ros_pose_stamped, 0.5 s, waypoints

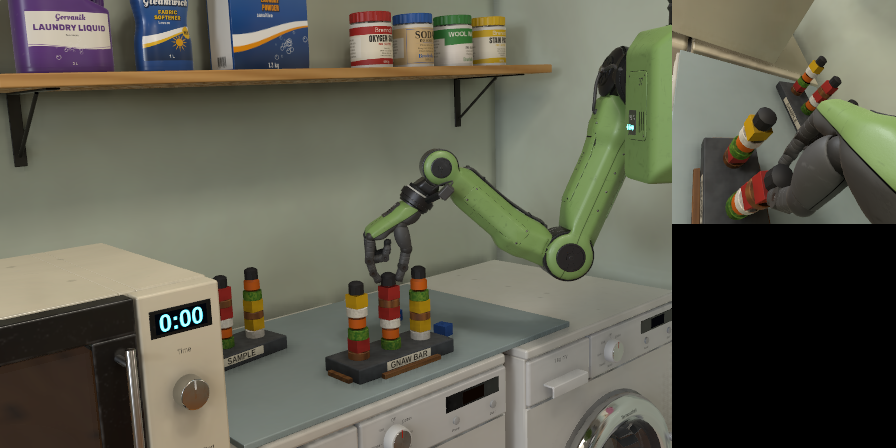R 531 -138 180, 0 0 -100, 100 6 0, 14, tips 14 26 125, 15 65 125, 7 45 69, -10 42 61. Base. Camera 587 1205 508, 3 -99 -17, -100 -2 -5
pose: {position: {x: 0.5315, y: -0.1383, z: 0.1800}, orientation: {x: -0.684, y: -0.729, z: 0.000, w: 0.001}}
gripper: {position: 0.0143}
thumb: {thumb_x: 0.0136, thumb_y: 0.0258, thumb_z: 0.1246}
index: {index_x: 0.0153, index_y: 0.0651, index_z: 0.1255}
middle: {middle_x: 0.0067, middle_y: 0.0450, middle_z: 0.0695}
ring: {ring_x: -0.0103, ring_y: 0.0421, ring_z: 0.0615}
base: {forward: 0.0000, left: 0.0000, turn_left: 0.000}

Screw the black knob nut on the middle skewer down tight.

pose: {position: {x: 0.5315, y: -0.1384, z: 0.1803}, orientation: {x: -0.685, y: -0.729, z: 0.001, w: 0.001}}
gripper: {position: 0.0097}
thumb: {thumb_x: -0.0021, thumb_y: 0.0305, thumb_z: 0.1247}
index: {index_x: 0.0314, index_y: 0.0621, index_z: 0.1255}
middle: {middle_x: 0.0067, middle_y: 0.0450, middle_z: 0.0691}
ring: {ring_x: -0.0103, ring_y: 0.0420, ring_z: 0.0611}
